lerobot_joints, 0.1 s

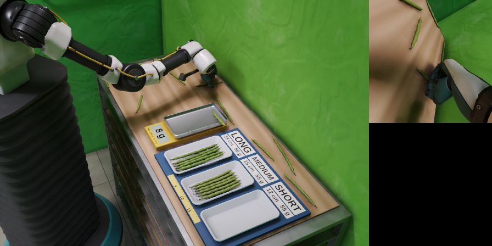R joints 34 29 56 50 -57 -77, 593 -462 8, 29 -28 -91, 70 72 0, 0, tips 17 35 107, 18 57 108, 6 43 74, -10 40 66, -21 39 60. Torso joints 428. Base. Camera -656 -1059 966, 66 38 -65, 50 -86 0
{"j1.pos": 33.9, "j2.pos": 28.8, "j3.pos": 55.6, "j4.pos": 50.0, "j5.pos": -57.4, "j6.pos": -76.8, "grip.pos": 0, "thumb_x.pos": 17.1, "thumb_y.pos": 35.4, "thumb_z.pos": 106.6, "index_x.pos": 18.5, "index_y.pos": 56.6, "index_z.pos": 108.1, "middle_x.pos": 6.5, "middle_y.pos": 43.2, "middle_z.pos": 74.0, "ring_x.pos": -9.6, "ring_y.pos": 40.1, "ring_z.pos": 66.0, "little_x.pos": -21.1, "little_y.pos": 38.7, "little_z.pos": 59.5, "t1.pos": 427.7, "forward.pos": 0.0, "left.pos": 0.0, "turn_left.pos": 0.0}

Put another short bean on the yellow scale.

{"j1.pos": 34.0, "j2.pos": 28.8, "j3.pos": 55.4, "j4.pos": 50.0, "j5.pos": -57.3, "j6.pos": -77.0, "grip.pos": 0, "thumb_x.pos": 18.2, "thumb_y.pos": 36.8, "thumb_z.pos": 105.4, "index_x.pos": 19.4, "index_y.pos": 54.9, "index_z.pos": 106.8, "middle_x.pos": 6.5, "middle_y.pos": 43.2, "middle_z.pos": 71.0, "ring_x.pos": -9.6, "ring_y.pos": 40.2, "ring_z.pos": 63.0, "little_x.pos": -21.1, "little_y.pos": 38.7, "little_z.pos": 56.5, "t1.pos": 427.6, "forward.pos": -0.1, "left.pos": -0.1, "turn_left.pos": 0.0}
